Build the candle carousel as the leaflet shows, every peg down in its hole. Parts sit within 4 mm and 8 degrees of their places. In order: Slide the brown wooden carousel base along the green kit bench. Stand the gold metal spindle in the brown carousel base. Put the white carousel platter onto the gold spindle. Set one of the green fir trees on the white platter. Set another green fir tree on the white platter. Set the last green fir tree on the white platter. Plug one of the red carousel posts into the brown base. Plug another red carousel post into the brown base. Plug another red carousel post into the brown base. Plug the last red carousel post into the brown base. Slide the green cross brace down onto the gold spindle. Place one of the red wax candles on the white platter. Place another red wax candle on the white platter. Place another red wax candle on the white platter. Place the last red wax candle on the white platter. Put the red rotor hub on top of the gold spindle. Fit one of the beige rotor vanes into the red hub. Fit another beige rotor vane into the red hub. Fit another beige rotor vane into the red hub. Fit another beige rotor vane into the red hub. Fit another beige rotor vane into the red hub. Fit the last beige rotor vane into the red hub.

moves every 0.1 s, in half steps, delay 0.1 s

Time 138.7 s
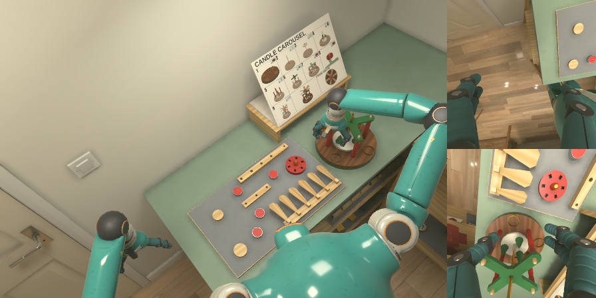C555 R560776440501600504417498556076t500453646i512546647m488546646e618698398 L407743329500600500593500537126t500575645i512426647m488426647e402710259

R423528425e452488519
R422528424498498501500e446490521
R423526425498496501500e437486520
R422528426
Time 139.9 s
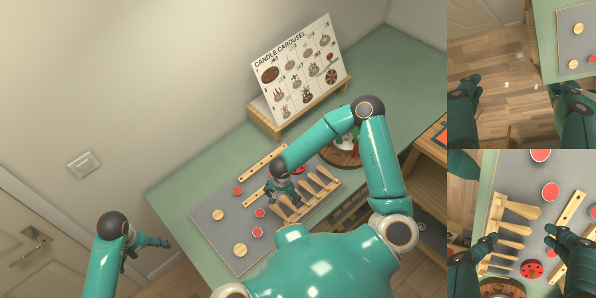C555 R509794391502600505413500550076t500453646i512546647m488546646e564694405 L407743329500600500593500537126t500575645i512426647m488426647e402710259

R423526425500496500500e399518476
R424528427500496500500e403522471
R434522440e420520470
R452518453498498501500e442518476
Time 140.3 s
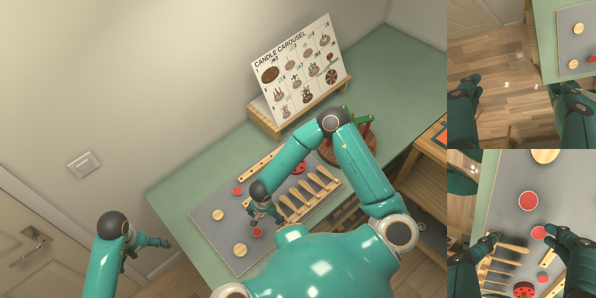C555 R493800376503600505412500548076t500453646i512546647m488546646e543699399 L407743329500600500593500537126t500575645i512426647m488426647e402710259

R471510472
hold
hold
R501500502
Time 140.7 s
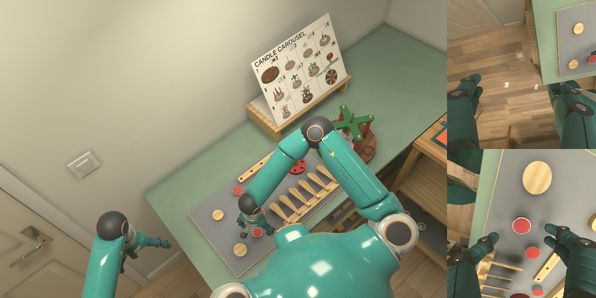C555 R487802371502600504412500547076t500453646i512546647m488546646e539700397 L407743329500600500593500537126t500575645i512426647m488426647e402710259

hold
R500508500t500508500i500492500m500491500
R500518497t500512500i500488500m500488500
R500530497t500512500i500488500m500488500
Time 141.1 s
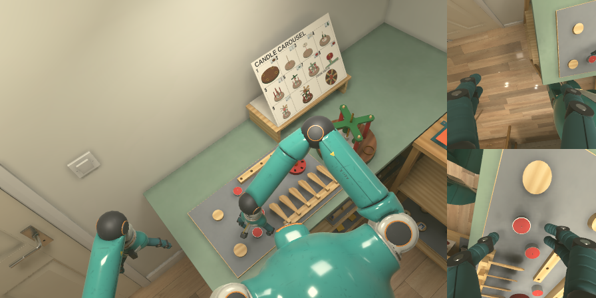C555 R487803371502600504412500547068t500457646i512542647m488542647e538701397 L407743329500600500593500537126t500575645i512426647m488426647e402710259

R499534498502498499500t500501500i500499500m500499500
R499534498t500504499i500496499m500496499
R500526500500500500500t500504500i500496500m500497500
R500518500i500495500m500495500
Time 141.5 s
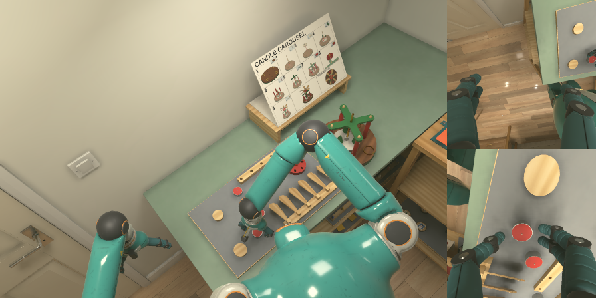C555 R487810370503600505412500547053t500465645i512534646m488534646e535706397 L407743329500600500593500537126t500575645i512426647m488426647e402710259

Rt500501500i500499500m500499500
Rt500505499i500496500m500496500
Rt500502500i500499500m500499500
Rt500505500i500496500m500497500
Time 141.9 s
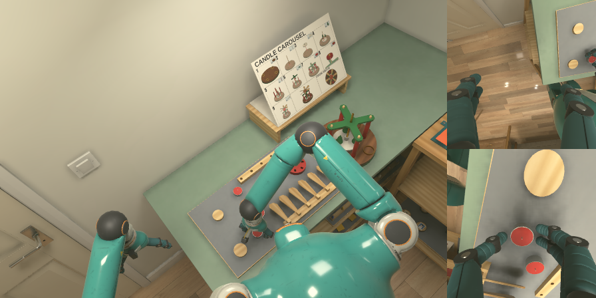C555 R487811370503600505412500547044t500470645i512530646m488531646e535706397 L407743329500600500593500537126t500575645i512426647m488426647e402710259

Rt500504501i500496501m500497501
Rt500505501m500497501
Rt500505500i500496500m500496500
Ri500495500m500495500
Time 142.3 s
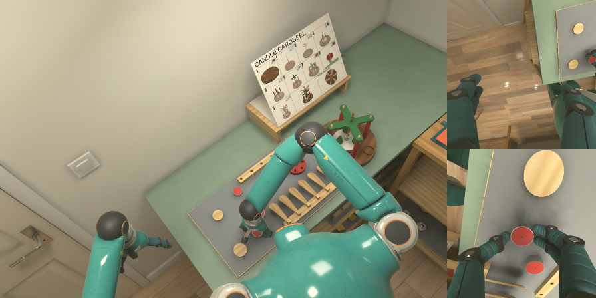C555 R487811370503600505412500547036t500474646i512527647m488528647e535706397 L407743329500600500593500537126t500575645i512426647m488426647e402710259

Ri500495500m500495500
Rt500504499i500494499m500495500
Rt500506499i500493498m500494499
Rt500508498m500493498
Ri500493498
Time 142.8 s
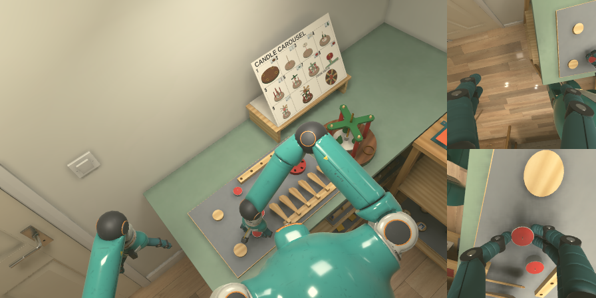C555 R487811370503600505412500547031t500476646i512523647m488524647e535706397 L407743329500600500593500537126t500575645i512426647m488426647e402710259

Rt500509497m500493498
Rt500510497
hold
hold
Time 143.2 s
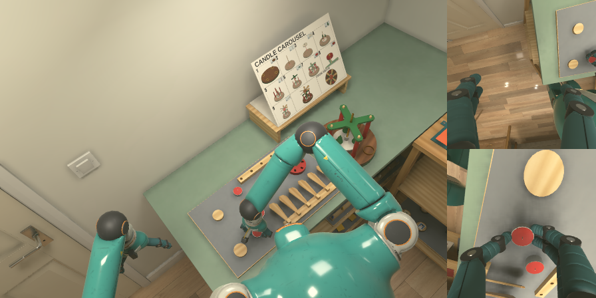C555 R487811370503600505412500547031t500476646i512523647m488524647e535706397 L407743329500600500593500537126t500575645i512426647m488426647e402710259

R500486500
R501470502
R501456502e515468496
R506452505
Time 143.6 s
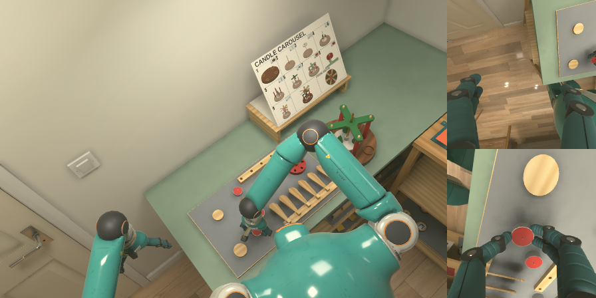C555 R487806370502600505412500547031t500476646i512523647m488524647e537703397 L407743329500600500593500537126t500575645i512426647m488426647e402711259

R525452519
R545456536
R565472553500502500500
R580488565e590482530
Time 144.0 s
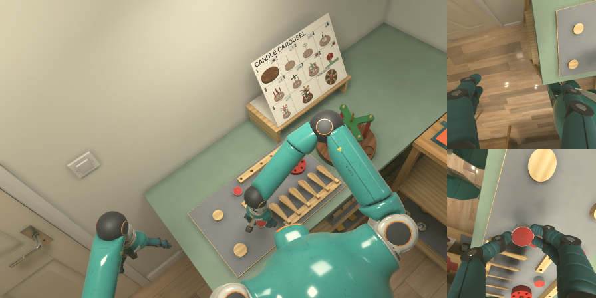C555 R496797377502600505412499547030t500476646i512523647m488524647e549696401 L407743329500600500593500537126t500575645i512426647m488426647e402711259

R586498570499502498500e596488527
R587496572
R588498569
R587496572502502499500
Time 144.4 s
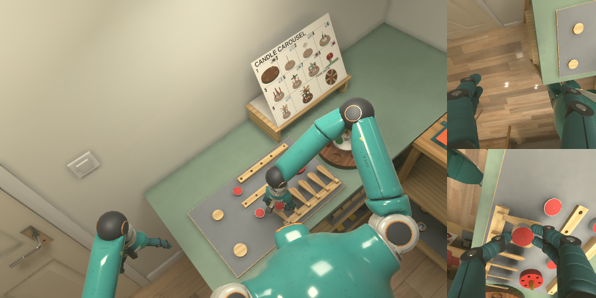C555 R515796393502600504412500548030t500476646i512523647m488524647e571695407 L407743329500600500593500537126t500575645i512426647m488426647e402710259

R586496570e601500504
R586496570e600502497
R586496570e600508492
R586498570499502498500e596510487
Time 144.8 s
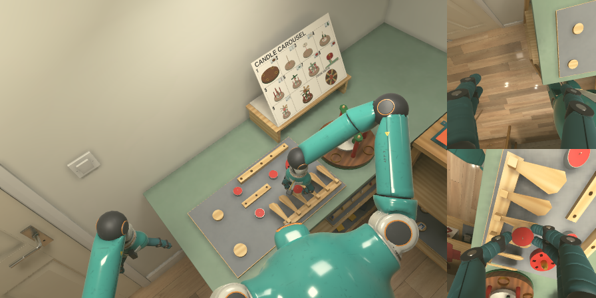C555 R534796408502600505413500549030t500476646i512523647m488524647e594696407 L407743329500600500593500537126t500575645i512426647m488426647e402710259

R586496570e590512482
R586494570e583512477
R585498569502502499500e575514476
R584500572e567518476
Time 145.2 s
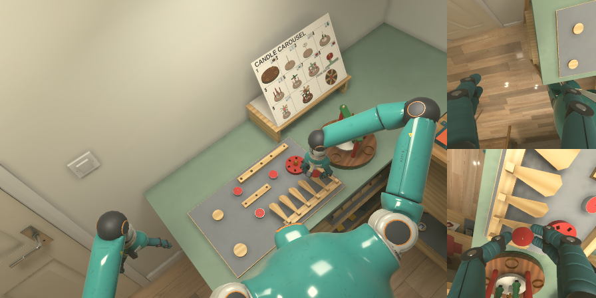C555 R552795423503600504413500550030t500476646i512523647m488524647e612699402 L407743329500600500593500537126t500575645i512426647m488426647e402711259

R577512572e559534485
R570522572500500500500
R561530567
R550534560
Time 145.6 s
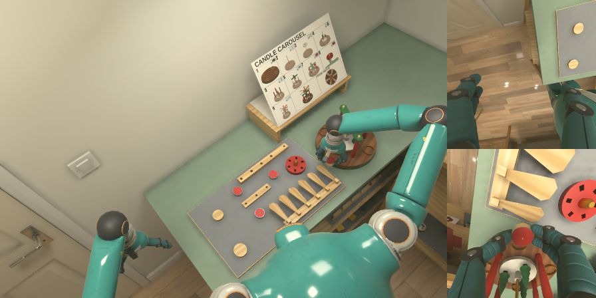C555 R568799438502600504414500550030t500476646i512523647m488524647e622706400 L407743329500600500593500537126t500575645i512426647m488426647e402711259

R535532546
R521526531
R509514516
hold
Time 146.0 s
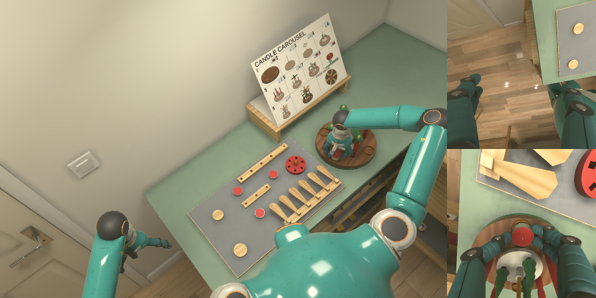C555 R574804445503600504414500550030t500476646i512523647m488524647e622709402 L407743329500600500593500537126t500575645i512426647m488426647e402711259

hold
hold
R500502500501500502500
R500506497504500505500
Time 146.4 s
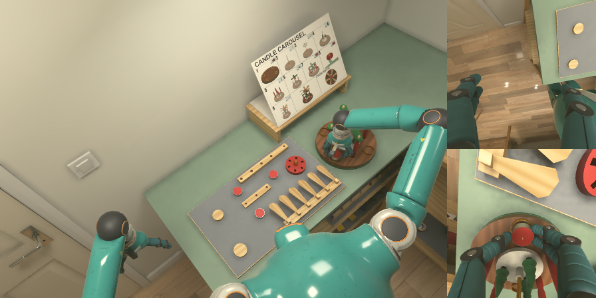C555 R574805445502600505414499550030t500476646i512523647m488524647e622709401 L407743329500600500593500537126t500575645i512426647m488426647e402711259

R502510496
R502510499
R500510500
R500510500
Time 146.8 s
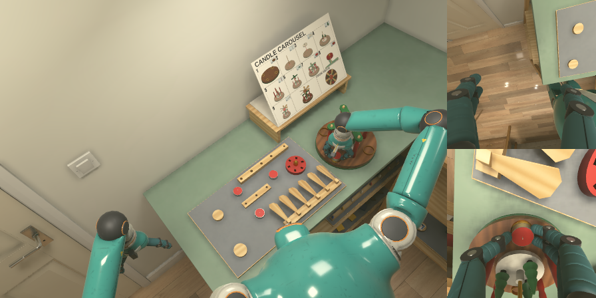C555 R574807445501600506414497550030t500476646i512523647m488524647e623710401 L407743329500600500593500537126t500575645i512426647m488426647e402711259

hold
R499504498498500501500
hold
hold
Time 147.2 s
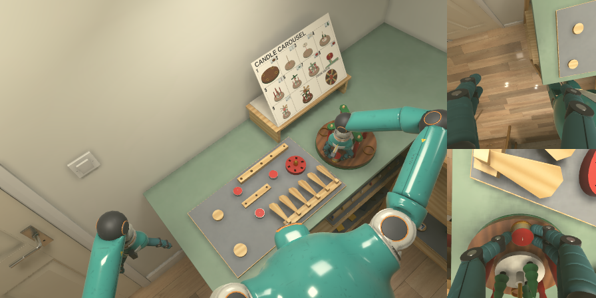C555 R574807445500600506414497550030t500476646i512523647m488524647e623711401 L407743329500600500593500537126t500575645i512426647m488426647e402711259

Rt500507498i500495499m500495499
R499502498t500502500i500498500m500498500
Rt500499500i500501500m500501500
Rt500498500i500502500m500502500
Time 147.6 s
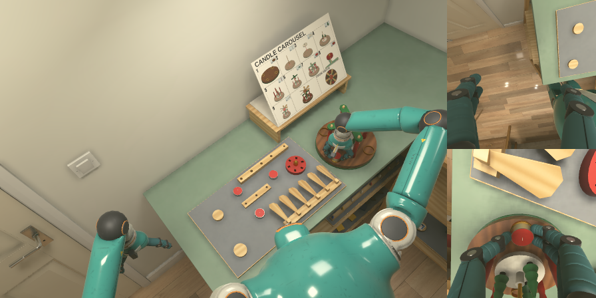C555 R574807445500600506414497550032t500475646i512523647m488525647e623711401 L407743329500600500593500537126t500575645i512426647m488426647e402711259

Rt500497500i500504500m500503500
R500494500t500496500i500505500m500504500
R500476500t500495500i500505500m500504500
R499458498m500503499
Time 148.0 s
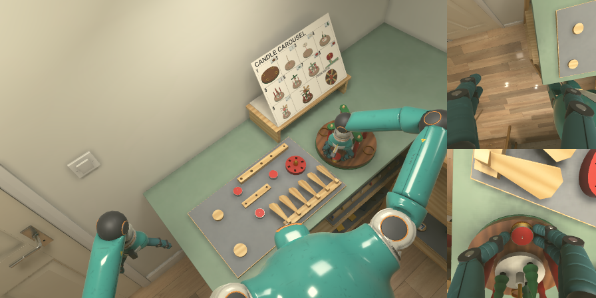C555 R574805445500600506414497550041t500471646i512528647m488529647e623710401 L407743329500600500593500537126t500575645i512426647m488426647e402711259

R488454484t500498499
R476462465e502476489
R466470455
R457476453
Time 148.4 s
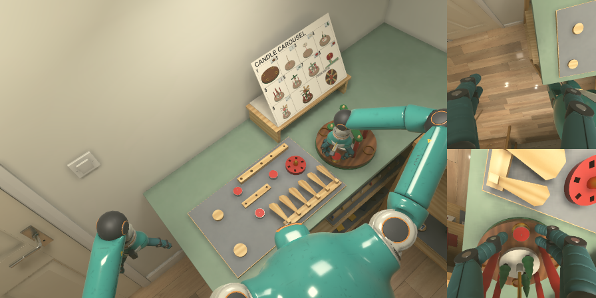C555 R569797439500600506414497550044t500469645i512530647m488530647e624706398 L407743329500600500593500537126t500575645i512426647m488426647e402710259

R436486458500502500500
R415494467500504500500
R401504472499504498500e417486540
R393508475499504498500e403490541
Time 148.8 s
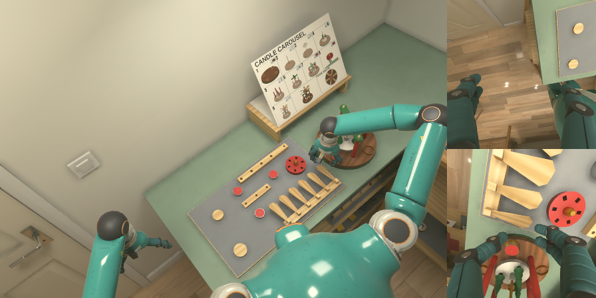C555 R553795431501600506415498552044t500469645i512530647m488530647e613703404 L407743329500600500593500537126t500575645i512426647m488426647e402711259

R390508478500504500500e399494536
R391508479500504500500e399498529
R393512478500506500500e398506525
R391508479500506500500e399508516
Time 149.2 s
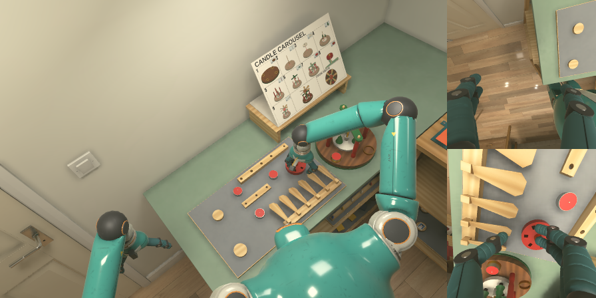C555 R529797426502600506417498555045t500469645i512530647m488530647e591702410 L407743329500600500593500537126t500575645i512426647m488426647e402710259

R393510478e398512512
R391508479500504500500e401514505
R391510479500504500500e402520499
R391506479500504500500e403520491
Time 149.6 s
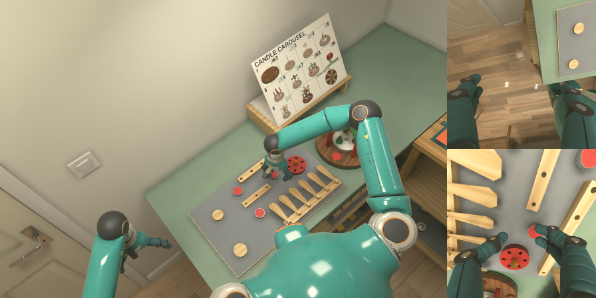C555 R506799422503600505418499558045t500469645i512530647m488530647e569706411 L407743329500600500593500537126t500575645i512426647m488426647e402711259

R393510478498504501500e402526487
R393512478500504500500e403530481
R394510480500504500500e407532473
R399508479500504500500
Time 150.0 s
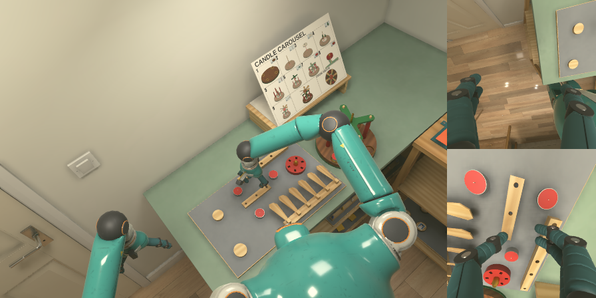C555 R483801417504600504420501560045t500469645i512530647m488530647e547712407 L407743329500600500593500537126t500575645i512426647m488426647e402711259

R421504485501504502500
R447506490
R475504497
R492500499
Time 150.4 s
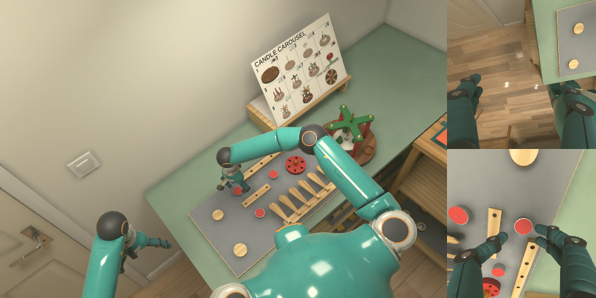C555 R470802415503600504421500562045t500469645i512530647m488530647e537718402 L407743329500600500593500537126t500575645i512426647m488426647e402710259

hold
hold
R502512503
R504526505
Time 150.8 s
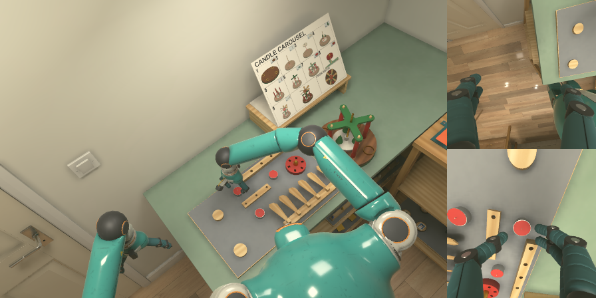C555 R470802415503600504421500562045t500469645i512530647m488530647e537718403 L407743329500600500593500537126t500575645i512426647m488426647e402710259

R502534503
R501534502
R502530499
R502522499
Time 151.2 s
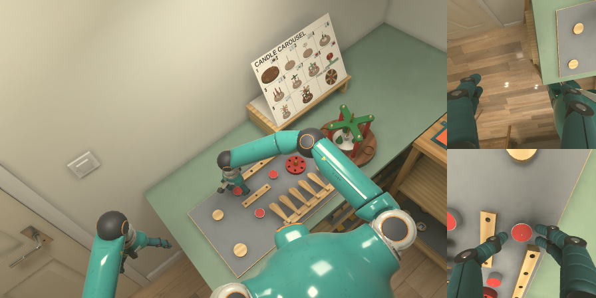C555 R470810415503600504421500562045t500469645i512530647m488530647e536722403 L407743329500600500593500537126t500575645i512426647m488426647e402710259

R500512500
hold
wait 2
Rt500505500i500496500m500496500
hold
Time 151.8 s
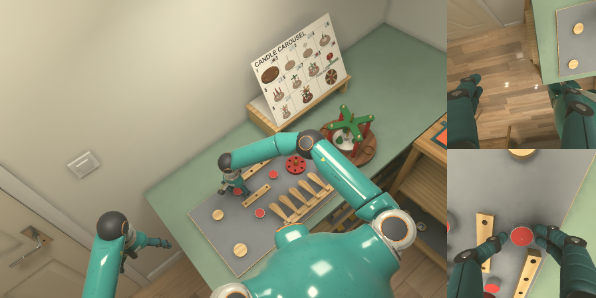C555 R470811416503600504421500562044t500469645i512529647m488530647e536724403 L407743329500600500593500537126t500575645i512426647m488426647e402710259

Rt500505500i500496500
Rt500505500i500495500m500496500
Rt500504500m500496500
Rt500504500i500496500m500496500
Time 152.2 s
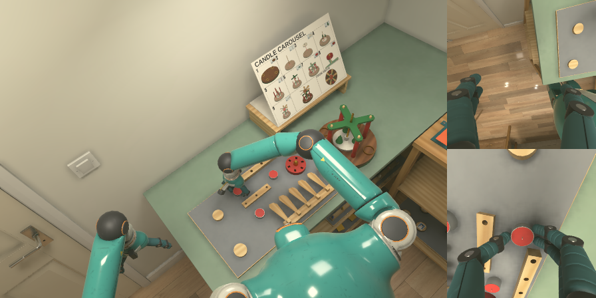C555 R470811415503600504421500562033t500475645i512525647m488526646e536723403 L407743329500600500593500537126t500575645i512426647m488426647e402710259

Rt500505500i500495499m500496500
Ri500494499
Rt500506500i500493498m500496500
Rt500507499
Rt500508498m500495499
Rt500509497m500494499
R500498500
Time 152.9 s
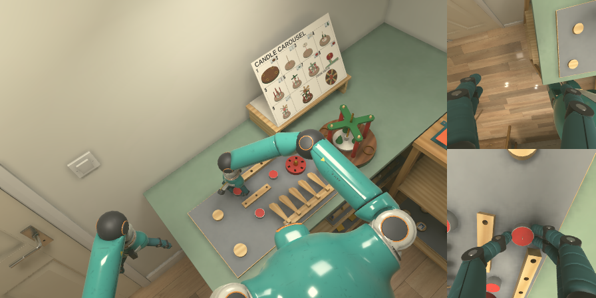C555 R471811415503600504421500562031t500476646i512524647m488524647e536723403 L407743329500600500593500537126t500575645i512426647m488426647e402710259

R500486500e500486497
R500472500e502476496
R501456502e506470498
R506450505500502500500
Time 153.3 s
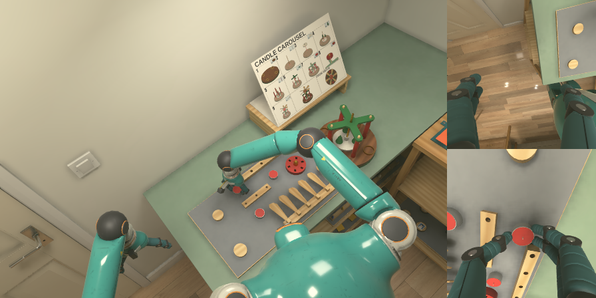C555 R471806415503600504421500562030t500477646i512524647m488524648e537719403 L407743329500600500593500537126t500575645i512426647m488426647e402710259

R525452519500510500500
R547462532500520500500
R572478548500530500500
R589494558499536498500e571476527
